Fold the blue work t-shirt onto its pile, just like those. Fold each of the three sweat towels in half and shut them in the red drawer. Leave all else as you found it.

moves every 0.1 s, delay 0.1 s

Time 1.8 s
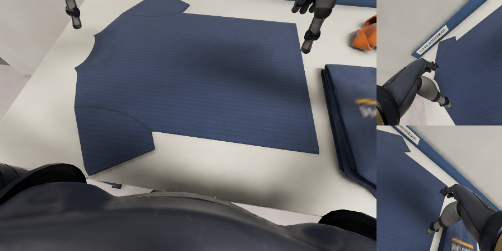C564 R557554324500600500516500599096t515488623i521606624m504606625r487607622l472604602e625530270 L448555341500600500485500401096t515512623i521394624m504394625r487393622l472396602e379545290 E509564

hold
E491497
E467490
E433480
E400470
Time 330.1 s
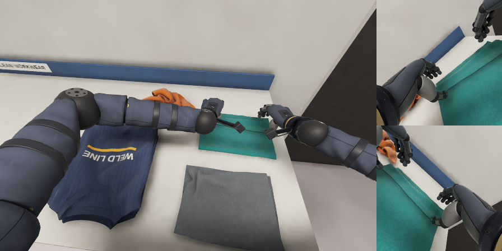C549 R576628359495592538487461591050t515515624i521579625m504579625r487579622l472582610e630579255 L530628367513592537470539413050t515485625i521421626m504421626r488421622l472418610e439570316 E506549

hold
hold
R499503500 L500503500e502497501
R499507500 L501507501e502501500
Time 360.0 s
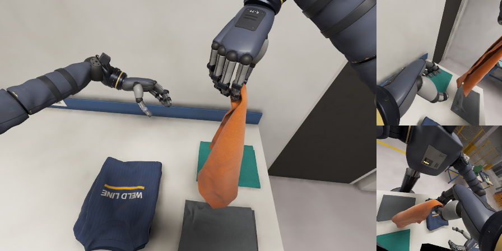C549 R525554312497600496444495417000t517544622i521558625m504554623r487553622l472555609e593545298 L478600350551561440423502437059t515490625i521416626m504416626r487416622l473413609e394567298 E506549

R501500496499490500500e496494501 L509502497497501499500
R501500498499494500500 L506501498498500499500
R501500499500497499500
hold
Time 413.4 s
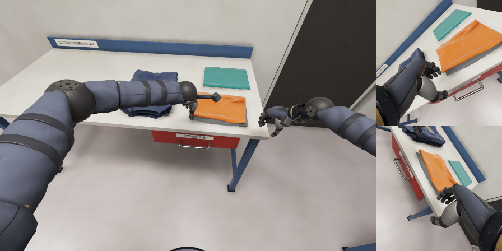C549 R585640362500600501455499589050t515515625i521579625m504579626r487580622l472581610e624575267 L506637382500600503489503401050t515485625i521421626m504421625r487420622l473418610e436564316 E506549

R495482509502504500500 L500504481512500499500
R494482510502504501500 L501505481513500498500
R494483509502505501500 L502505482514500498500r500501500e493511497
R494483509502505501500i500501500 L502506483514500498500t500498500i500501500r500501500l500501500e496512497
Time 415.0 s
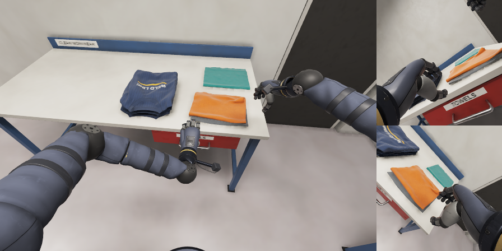C549 R575618378498599512484488598054t515512625i521581625m504581626r487582621l472584610e618571278 L509651363509562578493578438043t515482625i521424626m504425625r487424622l472422610e439595306 E506549

R495495508502505500500 L502518497513500499500t500499500m500501500e511531481
R495497507501504500500 L501517497512500498500e511529480
R496498505501503500500 L501513498509500499500e511520485
R498499503 L501509499506500500500
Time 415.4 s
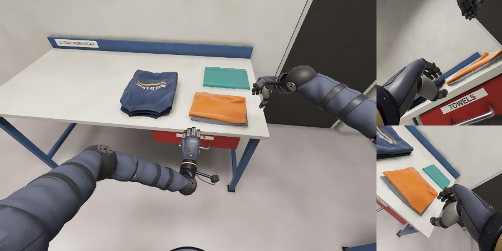C549 R573616382498599514490485598055t515512625i521582625m504582626r487582621l473585610e615571281 L510657361510546588495589454041t515481625i521425626m504425625r487425622l472423609e444606299 E506549

R499500501500501500500 L501504499
hold
R500500500
hold
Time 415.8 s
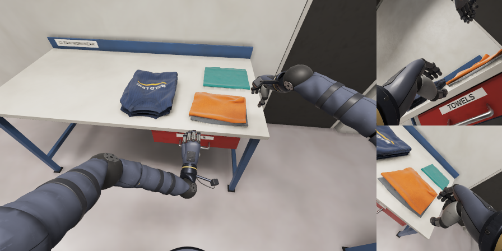C549 R572616382499599515492485599055t515512625i521582625m504582626r487582621l473585610e615571281 L510659361510543590495590457041t516481625i521425626m504426625r487425622l472423609e445608298 E506549

hold
R500504500e500501500 L500503500e500504500
R500510500e500508500 L500510500e500511500
R500517500e500516500 L500518500e500518500
R500524500e500522500 L500523500e502522499
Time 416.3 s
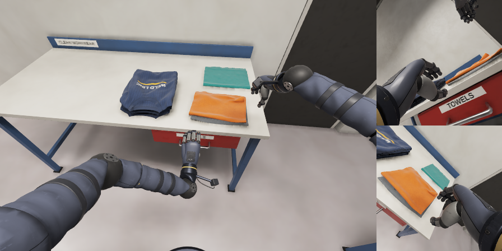C549 R572616382499599515491485599055t515512625i521582625m504582626r487582621l473585610e615571281 L510659361510543590495590457041t516481625i521425626m504426625r487425622l472423609e445609298 E506549

R500526500e500523500 L500526500e503524497
R500523500e500522500 L500523500e502522498
R500520500e500520500 L500520500e501520500
R500519500e500519500 L500518500e500519501
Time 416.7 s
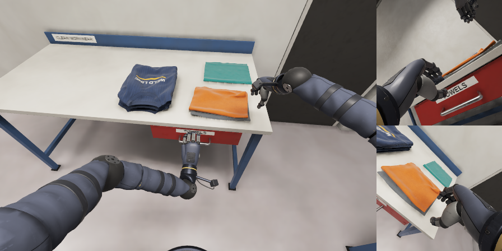C549 R573617382499599515492485599055t515512625i521582625m504582626r487582621l473585610e615572281 L510661361510543590495590457041t516481625i521425626m504426625r487425622l472423609e446610297 E506549

R499518500e500519500 L500518500e500520500
R500518500e500519500 L500518500e500519500
R500519499e500519500 L500519500e500519500
R500519499e500519500 L500519500e500519500
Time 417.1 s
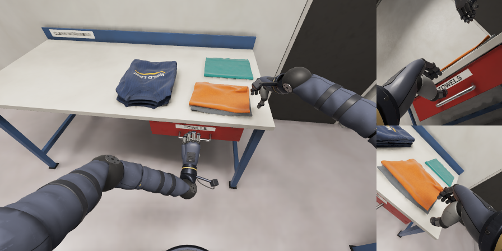C549 R573617382499599515491485599055t515512625i521582625m504582626r487582621l473585610e615572281 L510661361510543590495590457041t516481625i521425626m504426625r487425622l472423609e446610297 E506549

R500518500e500519500 L500519500e500519500
R500515500e500518500 L500516500e499517502
R500510500e501514500 L500510500e497513504
hold
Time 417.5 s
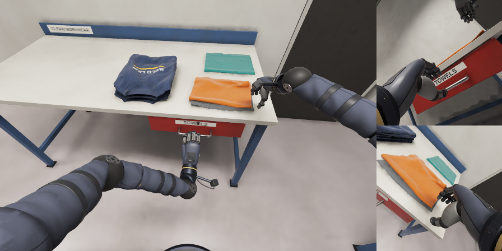C549 R572617382499599515491485599055t515512625i521582625m504582626r487582621l473585610e615571281 L510660361510543590495590457041t516481625i521425626m504426625r487425622l472423609e446609297 E506549

hold
hold
hold
hold
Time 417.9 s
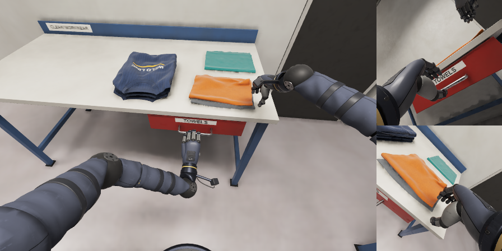C549 R573615382499599515491485599055t515512625i521582625m504582626r487582621l473585610e615570281 L510659362510543590495590457041t516481625i521425626m504426625r487425622l472423609e445608298 E506549

L500501502i500501500r500501500l500501500
L500502505t500498500i500502500
L501504509t499499500i500501500
L502506512t500499500i500501500r500501500l500501500
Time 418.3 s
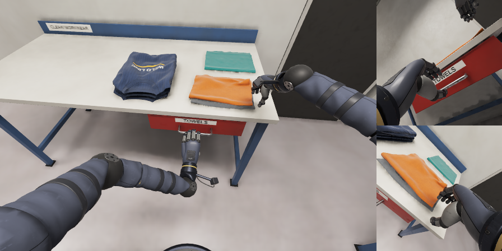C549 R573616382499599515491485599055t515512625i521582625m504582626r487582621l473585610e615570281 L510660364510543590495590457039t515480625i521427626m504426625r487425622l472423609e446608297 E506549

L502506514m500501500
L501506515500500499500t500499500r500501500
L502506516m500501500
L502507516t500499500i500501500r500501500l500501500
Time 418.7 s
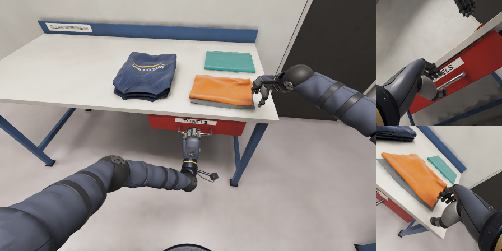C549 R573616382499599515491485599055t515512625i521582625m504582626r487582621l473585610e615570281 L511663371511543590496590457038t515480625i521427626m504426625r488426622l472424609e451609296 E506549

L502507515m500501500
L501506513
L501504510
L500502506
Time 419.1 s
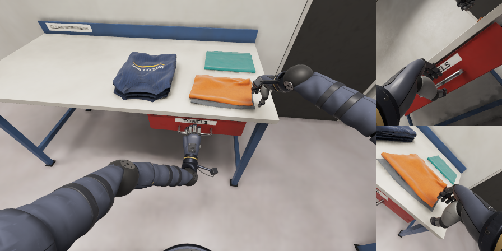C549 R573616382499599515491485599055t515512625i521582625m504582626r487582621l473585610e615570281 L512665376511543590496590457037t515479625i521428626m504427625r488427622l472425609e458611294 E506549

L500501503
hold
hold
hold
Lt500494500i500506500m500505500r500505500l500504500
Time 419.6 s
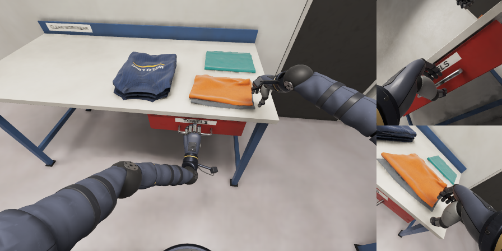C549 R573616382499599515491485599055t515512625i521582625m504582626r487582621l473585610e615570281 L512665377511543590496590457037t515479625i521428626m504427625r488427622l472425609e458611293 E506549

hold
L500500500501500500500t500494500i500506500m500505500r500505500l500504500
Lt500495500i500506500m500505500r500506500l500505500
L500500499500500500500t500495500i500506500m500505500r500505500l500505500
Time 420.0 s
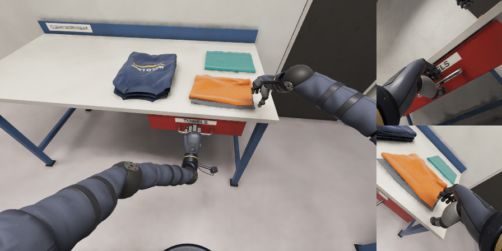C549 R573616382499599515491485599055t515512625i521582625m504582626r487582621l473585610e615570281 L512665377510542590496591458024t515473625i521435626m504433625r488433622l472430610e459611293 E506549

Lt500495500i500506500m500505500r500506500l500505500
Lt500495500i500506500m500505500r500506500l500506500
Lt499495500i500506500m500505500r500506500l500506500
Lt499495500i500507500m500505500r500506500l500506500
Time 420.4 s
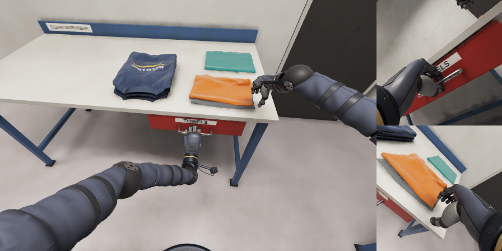C549 R573616382499599515491485599055t515512625i521582625m504582626r487582621l473585610e615570281 L512666377510542590496591458012t515467625i521442626m504440625r488441622l472437610e459611293 E506549

Lt500500499i500507500m500505500r500506500l501506500
Lm500505500r500506500l501506500
Lm500505500r500505500l500506500
Lt500499500i500503499m500503500l500505500
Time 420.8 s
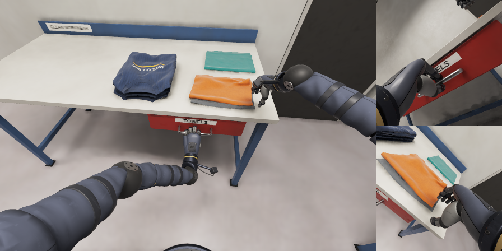C549 R573616382499599515491485599055t515512625i521582625m504582626r487582621l473585610e615570281 L512665377510542590496591458006t515468624i521448626m504446626r487448622l473445610e459611293 E506549

Lt501487497i499508497m500502499r500506499l500507500
Lt502475491i498513494m501504497r500505499
Lt503468486i498517492m501506496r501505497l501504499
Lr502506497l502504498
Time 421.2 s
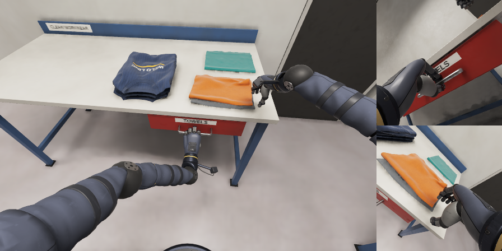C549 R573616382499599515491485599055t515512625i521582625m504582626r487582621l473585610e615570281 L512666377510542590495591458000t515465624i520451625m505450623r487450622l472449610e459611293 E506549

hold
R499499499 Lr501505498
L500499497
L500499495
L499499493
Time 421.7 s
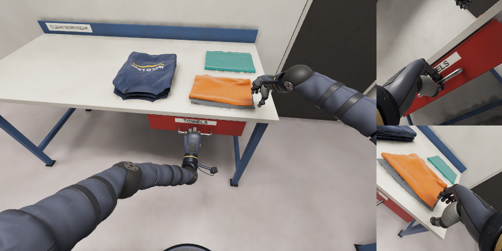C549 R572616382499599515491485599055t515512625i521582625m504582626r487582621l473585610e615570281 L512666377510543590495591458000t515465624i521451625m505450623r487450622l472449610e458611293 E506549

L499499493
L499499493
L499499493
L499499493
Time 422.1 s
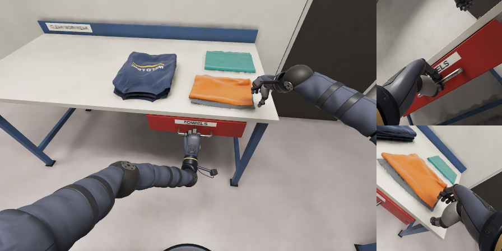C549 R572616382499599515491485599055t515512625i521582625m504582626r487582621l473585610e615570281 L511666374510542590495591458000t515465624i521451625m505450623r487450622l472449610e456611293 E506549

L499499493
L499499493
L499499493
L499499494
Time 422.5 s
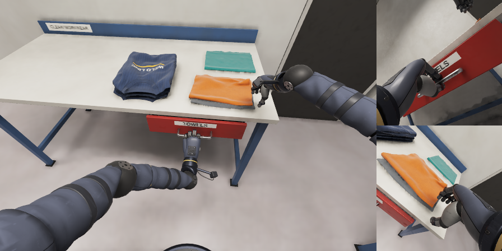C549 R572616382499599515491485599055t515512625i521582625m504582626r487582621l473585610e615570281 L511666372510543590495591458000t515465624i521451625m505450623r487450622l472449610e454611293 E506549

hold
L500499498
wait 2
L500499497i498517492l501503499
L499499494
L499499489
